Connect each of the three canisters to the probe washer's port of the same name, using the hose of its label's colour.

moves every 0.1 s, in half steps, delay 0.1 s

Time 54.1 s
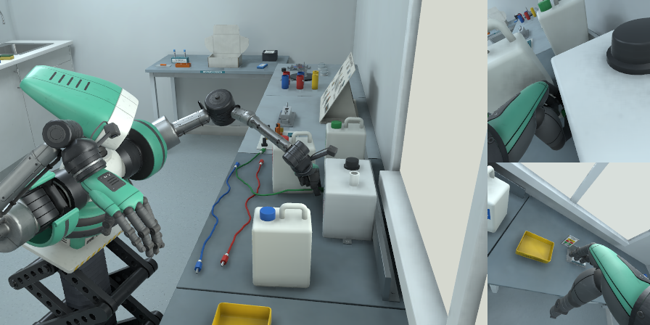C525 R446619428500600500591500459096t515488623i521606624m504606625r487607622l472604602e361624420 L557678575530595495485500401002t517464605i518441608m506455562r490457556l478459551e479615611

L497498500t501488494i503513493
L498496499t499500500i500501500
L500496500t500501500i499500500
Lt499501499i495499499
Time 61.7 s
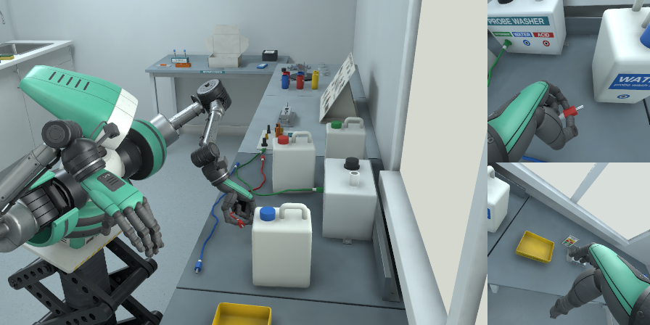C525 R446618428500600500591500459096t515488623i521606624m504606625r487607622l472604602e361624420 L496672521495587451410475464004t518467606i518442607m506455563r490457556l478458551e473608619

L556502533495464512500
L555502530495464512500e504514508
L554502529494464511500
L554500529494464511500
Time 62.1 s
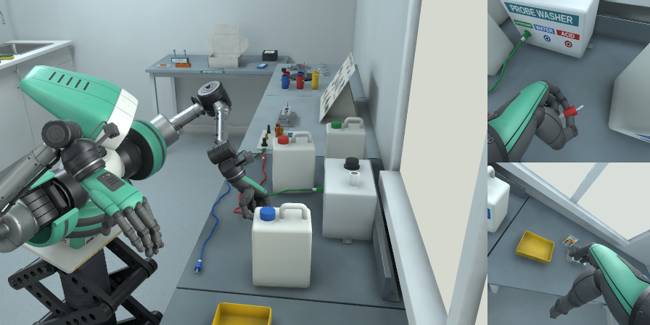C525 R446619428500600500591500459096t515488623i521606624m504606625r487607622l472604602e361624420 L507673527501585447425466444004t518467606i519442607m506455563r490457556l478458551e473611621

L554500532492464509500
L554502532491464508500
L554504529491462508500
L555504527491462508500
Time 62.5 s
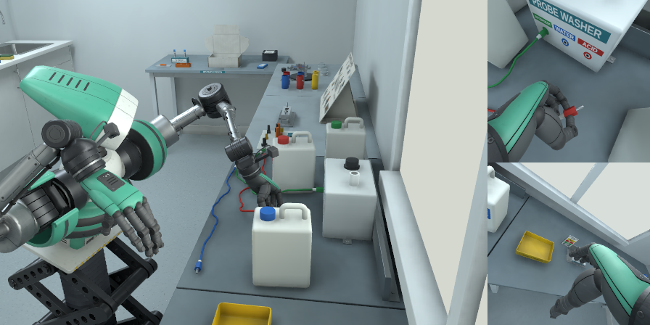C525 R446618429500600500591500459096t515488623i521606624m504606625r487607622l472604602e361624420 L521673533512581443447456427004t518467606i519442607m506455563r490457556l478458551e473612622

L555504527491464505500
L555506525491464505500
L553510521489464504500
L548512514489464504500
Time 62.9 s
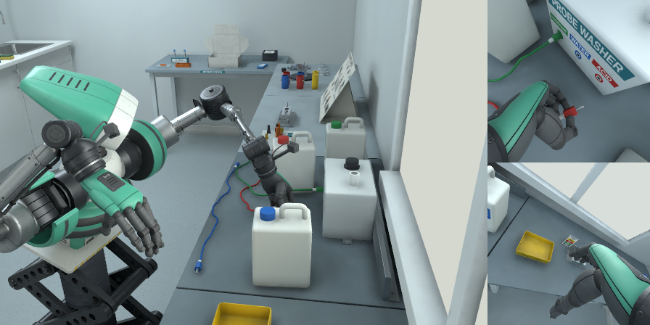C525 R446618429500600500591500459096t515488623i521606624m504606625r487607622l472604602e361624420 L531674538522578442466450420004t518467606i519442607m506455563r490457556l478458551e475614620

L541512510487464503500
L530510504490470502500e510512488
L521508499492476501500
L510504498494486501500
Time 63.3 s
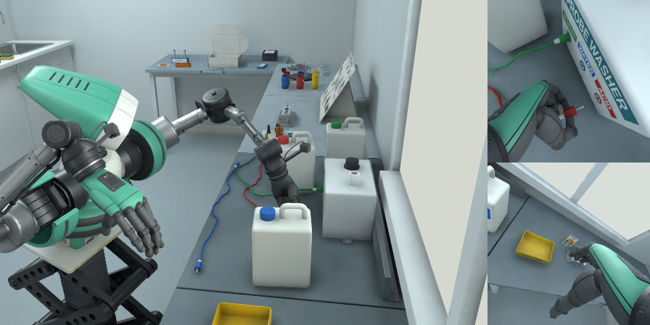C525 R446619428500600500591500459096t515488623i521606624m504606625r487607622l472604602e361624420 L539677539533575442485444419004t518467606i519442607m506455563r490457556l478458551e477616617

L503502500
hold
hold
L510498500500506503500
L521498499501510506500
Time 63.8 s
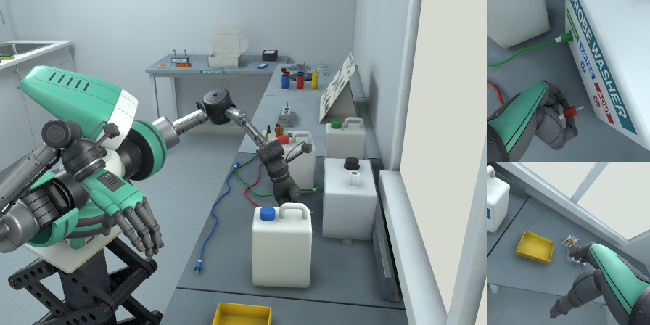C525 R446618428500600500591500459096t515488623i521606624m504606625r487607622l472604602e361624420 L540677539533574442486443419004t518467606i519442607m506455563r490457556l478458551e477616617

L530500499501510508500
L528500500502510507500
L523498498
L515498497
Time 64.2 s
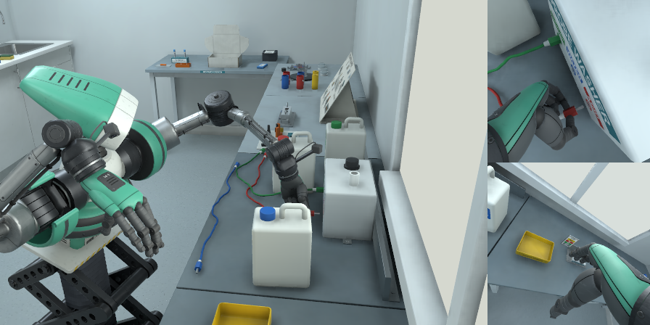C525 R446619428500600500591500459096t515488623i521606624m504606625r487607622l472604602e361624420 L545677538526576440484443420004t518467606i519442607m506455563r490457556l478458551e479617614

L513498497500500500500
L511500499
L508500499
L508498499
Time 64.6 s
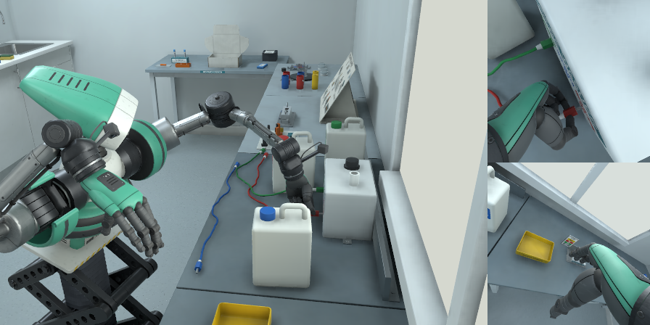C525 R446618428500600500591500459096t515488623i521606624m504606625r487607622l472604602e361624420 L547677538525576440484443420004t517467606i518441607m506455563r490457556l478458551e479617612

Lt501487492i502513493
Lt502485491i503515492
L504500498t503482489i503517490
Lt504480487i502519488
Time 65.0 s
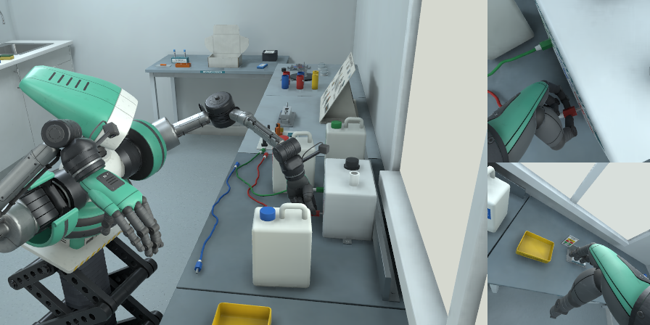C525 R446618429500600500591500459096t515488623i521606624m504606625r487607622l472604602e361624420 L548677538526576440484443420003t516466606i520441607m506455563r490457556l478458551e479617612

Lt504478485i504521486
Lt504477485i505522485
L510500498500496503500
L515498494502490507500
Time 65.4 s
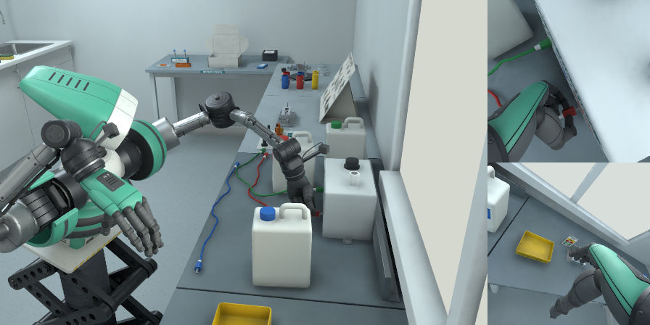C525 R446618429500600500591500459096t515488623i521606624m504606625r487607622l472604602e361624420 L548677537526576441485443420003t516466606i518441607m506455563r490457556l478458551e479617611

L520498491502486510500
L520500491501484511500
L524498494501484508500
L525500492501486508500
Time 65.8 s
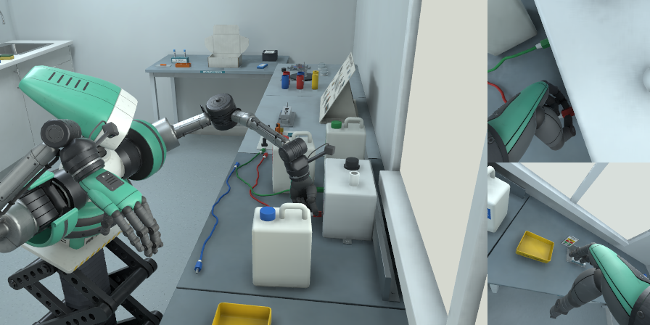C525 R446618429500600500591500459096t515488623i521606624m504606625r487607622l472604602e361624420 L550677537526579444496443418002t514465605i518441608m506455563r490457556l478458551e481618604

L526500493501490506500i506523483
L525500492501492506500
L518500494
hold
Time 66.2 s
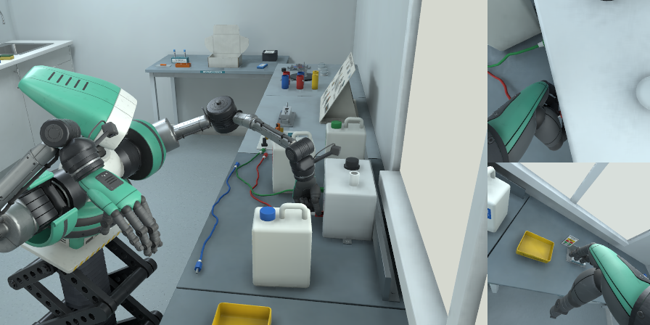C525 R445618429500600500591500459096t515488623i521606624m504606625r487607622l472604602e361624420 L551677536526581447505444417001t512463604i518440607m506455563r490457556l478458551e482618600

hold
L513500497498510493500
L506500499496520486500
L502500501497522485500
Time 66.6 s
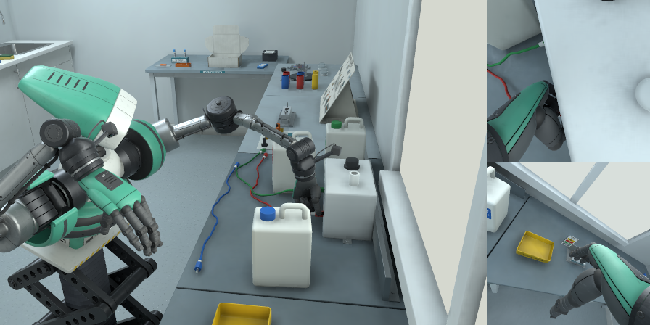C525 R446618429500600500591500459096t515488623i521606624m504606625r487607622l472604602e361624420 L551677536526579444498443418001t513464604i518440607m506455563r490457556l478458551e481618604

L497500503499520486500
L497500503500516490500
L499498502499510494500
hold
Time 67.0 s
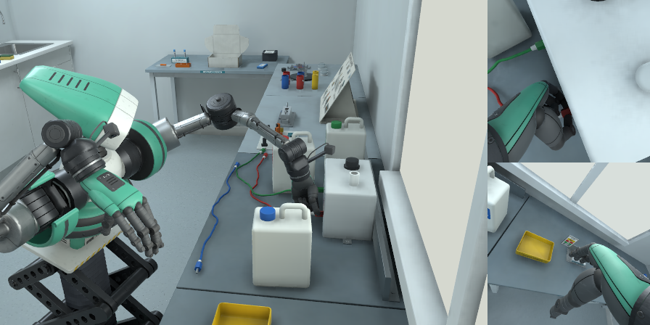C525 R446618428500600500591500459096t515488623i521606624m504606625r487607622l472604602e361624420 L551677536526577441485443419002t516464605i518441607m506455563r490457556l478458551e480617609

L500498500498502499500
hold
hold
hold
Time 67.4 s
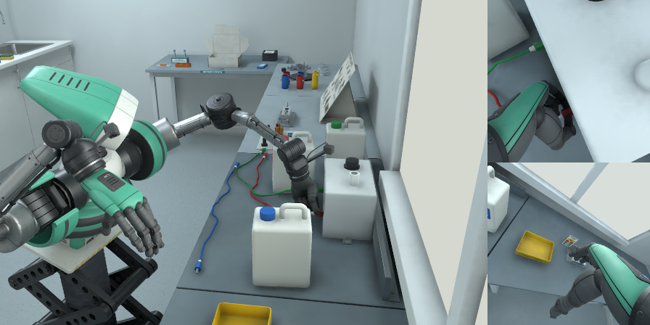C525 R446618428500600500591500459096t515488623i521606624m504606625r487607622l472604602e361624420 L550677536525576440484442420002t516464605i518441608m506455563r490457556l478458551e480617609

L497498500
L496498502
L494498501
Lt503479486
L494498501
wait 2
Rm500499500
Ri498500500m500485500r500492501l500499501
Ri496500500m500453485r500462496l502480507
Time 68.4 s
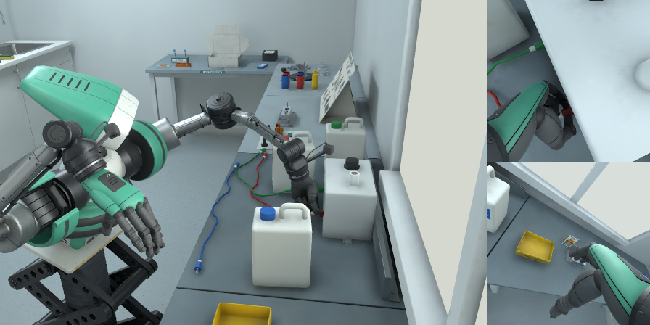C525 R446619428500600500591500459096t515488623i521606624m504603625r487605622l472604602e361624420 L550677536525576440484442420002t516465605i518441608m506455563r490457556l478458551e480617609

Ri495500500m501445465r502437471l505448498
Rm502458453r502446450l507438471
Ri498500500m502482464r502474451l505459452 Lt502479485i505523483
Rr501495473l502486464
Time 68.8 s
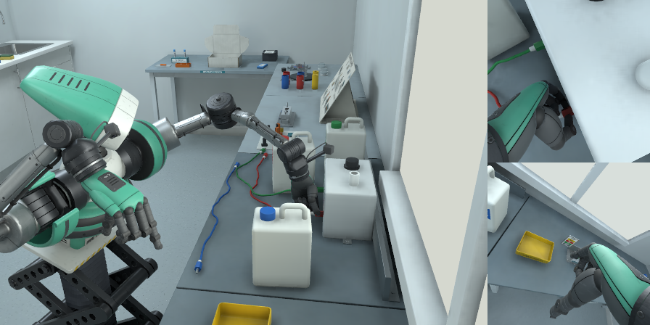C525 R446619428500600500591500459072t515488623i516604624m506545580r490540576l479539578e361624420 L550677536525576440484442420002t516465605i518441608m506455563r490457556l478458551e480617609

Rl500500482
Rr501500498
R499500507t500505501i500495501r500501498 L496498502t500489494i502513493
R502500517503502500500t500511501i500489501 Lt499500500i500501500
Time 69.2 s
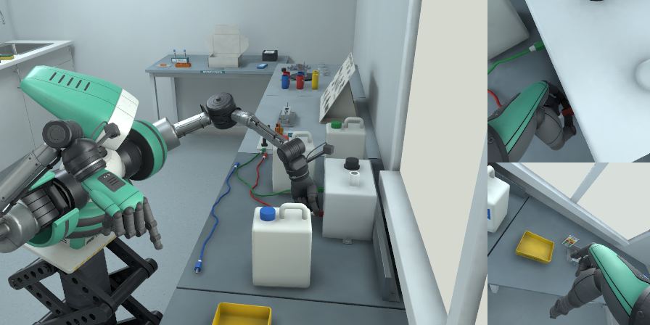C525 R447619429500600500591500459070t515489623i516604624m506543575r490540567l478539560e361624420 L550677536525576440484442420002t516465605i518441608m506455563r490457556l478458551e480617609

R506502531505504497500t500512501i500489501r500500499 L499498502t500501500i500499500
R511504540507506498500t500511500i500488496 Lt500502500i500499500
R513508547507506498500t500510494i500487487 Lt500502499i500499499
R515508554507506498500t500512487i500486483 L499500502t500503499i500499499
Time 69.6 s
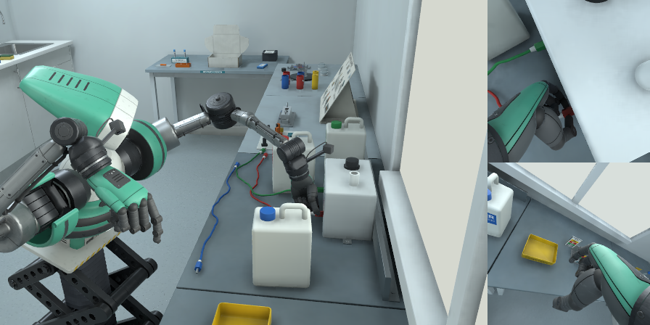C525 R448620437501600505590501456045t515504624i516586621m506543575r490540566l478539560e363623420 L550677537525576440484442420006t516467606i518438608m506455563r490457556l478458551e480617609

R515510557508506496500t501511483i501489487 L495492506503506500500t500509501i499492499m500501504r500500503l501502502
R515510557508506496500t501509487i501490494 L490482515506516502500t500510501i499491500m500501506r500501504l500501503
R517510555508506496500t501511494i501497499 L485470524510526503500t501506501i499494500m500500506r500502507l501502505
R517508555507506498500i500495500e517484504 L480462530513532503500m500500506l500501504
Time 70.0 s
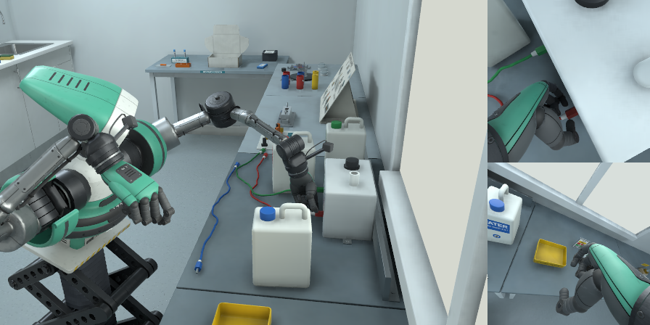C525 R452622450504599510587502451023t517520607i517573608m506543575r490540566l478539560e367622420 L548673540517579442474446420019t516477606i517430608m506456569r490459561l478460555e479616612

R515508557505508497500t500505499i501493498m500500498r500500499l501501498 L474456538513536503500m500500505r500499503
R514508556507508495500t499498500i500498500m500500499r499500500l500500499 L467454543513538503500m500501504r500500502l500500502
R515508557508506496500t500500499r499500500 L462454546514536501500r500500502
R515508557508506496500i500500501m500500501r500500501 L460456545514536501500m500500502r500501503l501500502e477498546
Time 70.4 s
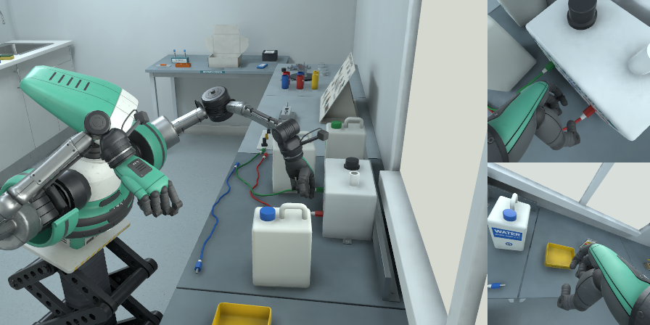C525 R455624460507599514585502447020t516521607i517570607m506543573r490540566l478539559e371619421 L541665548503584446456453424018t517476606i517430608m506457573r490459564l478460558e474613621

R515510557508506496500t501509497i502490496m500500499r500501498l501501499 L459458544513538500500m500500501r500500502
R514510556505506497500t500501500i500501500m500500501r501500500l501500500 L457460545514538499500r500501501
R514510556505506497500i499503501 L456458544514536499500
R517508555508506496500i499506502r500500501 L454460543514536499500
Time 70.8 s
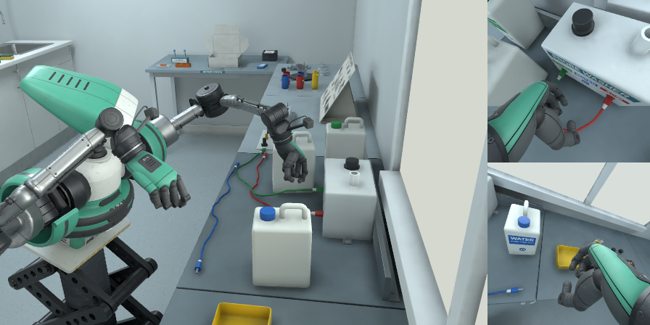C525 R458626472510598518582502443016t517525606i517568607m506543574r490540566l479539559e378616423 L532656558490589456437460434018t517476606i517430608m506456574r490460566l479461559e469614630

R517510555508506496500 L454460543514538496500
R515510557507506495500 L455460545514538496500
R515510557507506495500 L455460545514536496500
R515508557507506495500e531482516 L457460545512536495500
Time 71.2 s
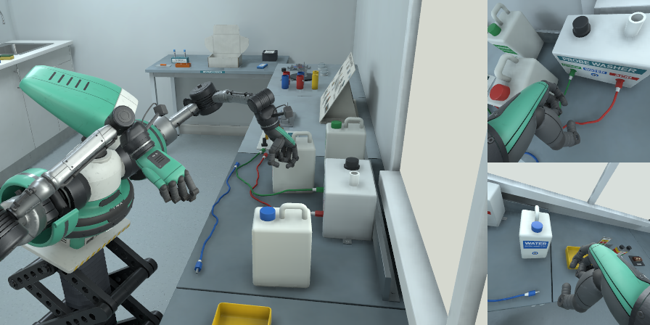C525 R462629485514596523580503439018t517524606i517570608m506543575r490540566l479539559e385613426 L521647569483594470418469452018t517476606i517430608m506456574r490460566l479461559e463615639

R514510556507506495500e530478520 L459458547511538493500
R514510556507506495500 L462456549511538493500
R515508557508506496500 L465454549512536492500
R515508557508506496500 L469454550512536492500
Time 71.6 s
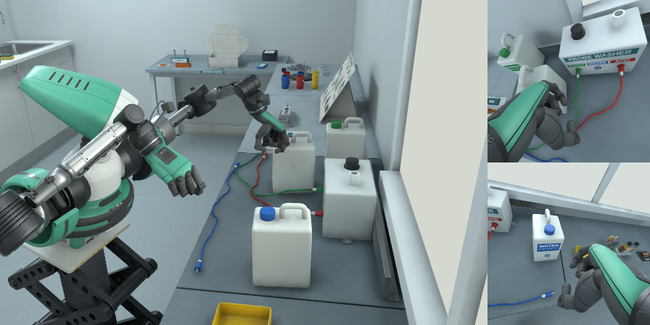C525 R465630495517595527577504436018t517524606i517570608m506543575r490540566l479539559e392609430 L514640578482596480407477471018t517476606i517430608m506456574r490460566l479461559e457620647

R515510557505506497500 L475452552510536490500
R515510557505506497500 L479450553509538489500
R515510557507506495500 L484448554509538489500
R514508556508506494500 L488448555508538491500
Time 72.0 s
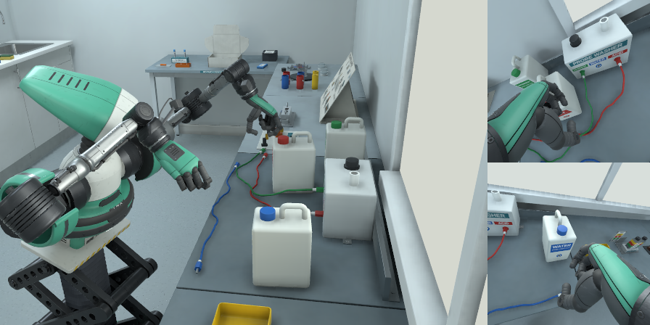C525 R469633507521593530574504433018t517524606i517570608m506543575r490540566l479539559e401606436 L510630590486599491401485495018t517476606i517430608m506456574r490460566l479461559e452625652

R514510556507506495500 L491448555506536489500
R514510556507506495500e533482538 L495448553506536487500
R514510553505506494500 L498450550506538487500
R511508546505506494500 L499456546505538488500
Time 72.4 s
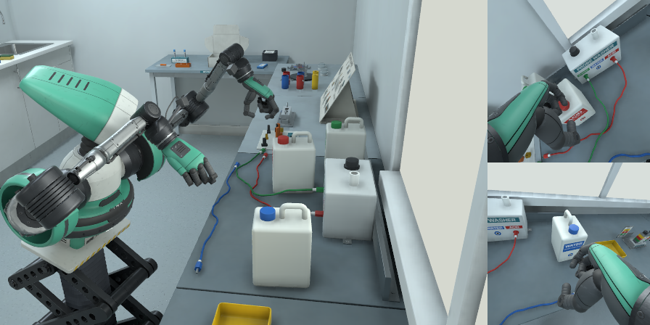C525 R472635519526591532571505430018t517524606i517570608m506543575r490540566l479539559e408603443 L509619601493600498403494522018t517476606i517430608m506457574r490460566l479461559e449627654

R509506536507506495500 L499466536503534490500
R507506526505504497500 L500476526503528490500
R504504517504504498500 L502484517501518493500
R502502507501502498500 L501492508
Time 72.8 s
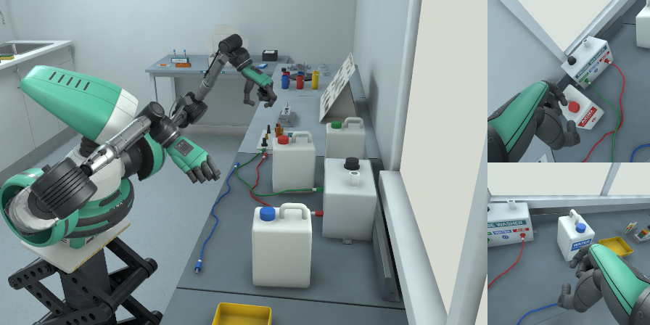C525 R474636525530589535569505428018t517524606i517570608m506543575r490540566l479539559e411602447 L510613607500600500409500541018t517476606i517430608m506456574r490460566l479461559e448629655

hold
L498500499501500498500
hold
L498498499500500500500
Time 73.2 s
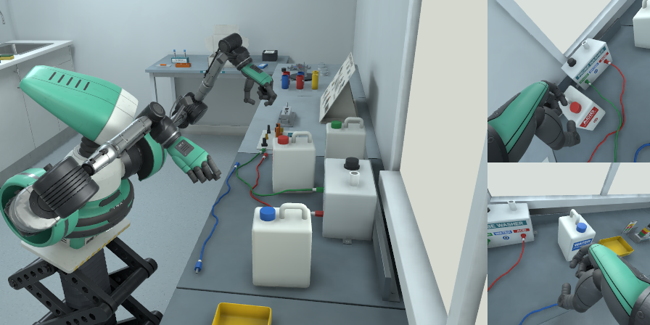C525 R474636525530589535569505427018t517524606i517570608m506543575r490540566l479539559e412602447 L510613607501600501409500542018t517476606i517430608m506456574r490460566l479461559e448629655

L500498500 B500501500
B500505501
B500511503
B499517505
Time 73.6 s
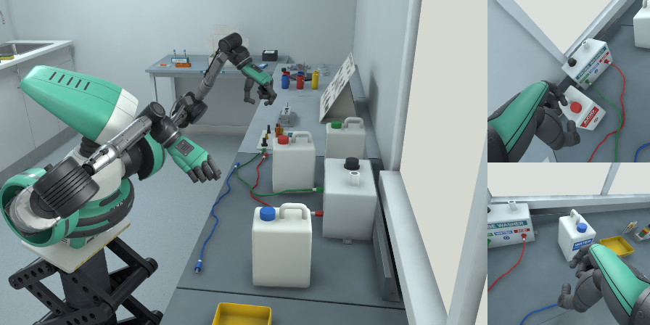C525 R475636527530589535569505428018t517524606i517570608m506543575r490540566l479539559e413602449 L510613610501600501409500541018t517476606i517430608m506456574r490460566l479461559e449629657

B499522506
B498527507
B498533509
B498538510
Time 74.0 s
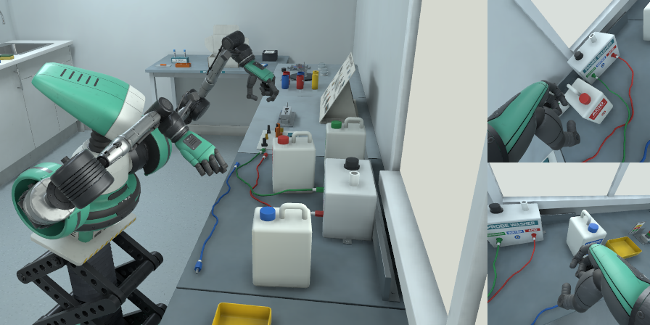C525 R479636539529589535570505429018t517524606i517570608m506543575r490540566l479539559e419602460 L513613622500600501408500539018t517476606i517430608m506456574r490460566l479461559e450629669

B498542511
B498546512
B497549514
B497553514
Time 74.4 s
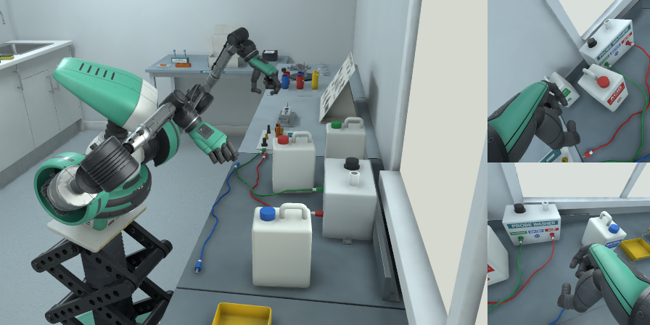C525 R486636561528589536573505432018t517524606i517570608m506543575r490540566l479539559e428602480 L517613645500600500407500536018t517476606i517430608m506456574r490460566l479461559e453629689

B497556515
R499498502 B497559516
B496560517
B496561516
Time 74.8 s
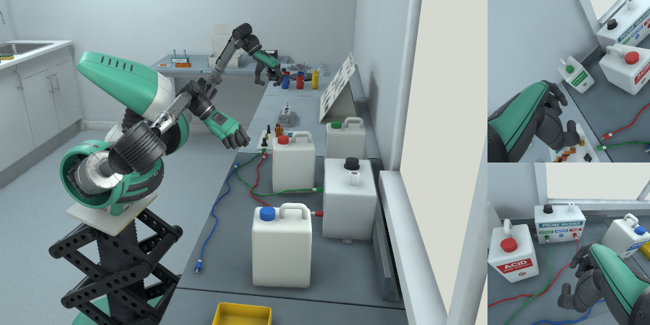C525 R495636592526589538576505436018t517524606i517570608m506543575r490540566l479539559e440602505 L522613678500600500405500531018t517476606i517430608m506457574r490460566l479461559e455629715

B497562516
B497562517
B496562517
B496561516
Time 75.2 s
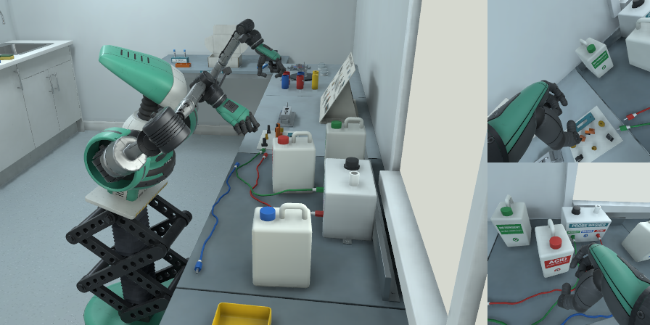C525 R501636619524589539579505439018t517524606i517570608m506543575r490540566l479539559e451602532 L524613705500600500404500527018t517476606i517430608m506456574r490460566l479461559e456629743

B497560516
B497557516
B497555515
B497552514
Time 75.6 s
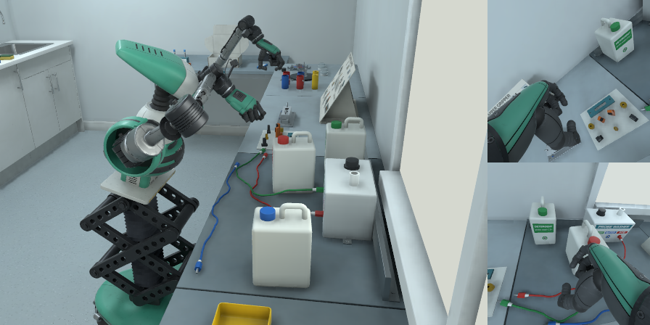C525 R507636650522589540582505443018t517524606i517570608m506543575r490540566l479539559e460602559 L525613738500600500402500522018t517476606i517430608m506456574r490460566l479461559e455629770

B497549513
B497545512
B498541511
B499536510
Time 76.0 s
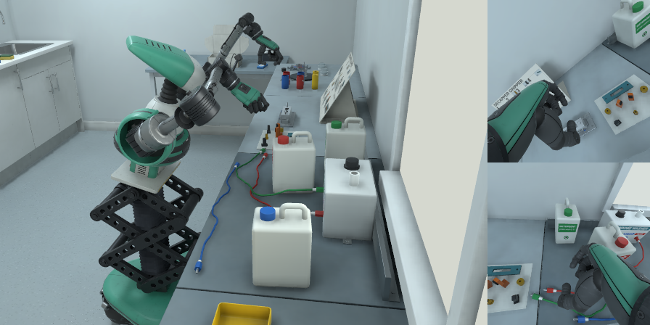C525 R509636672521589540584505446018t517524606i517570608m506543575r490540566l479539559e467602580 L525613761500600500402500519018t517476606i517430608m506456574r490460566l479461559e454629790

B499531508
B499526507
B499520506
L497498497 B499515504
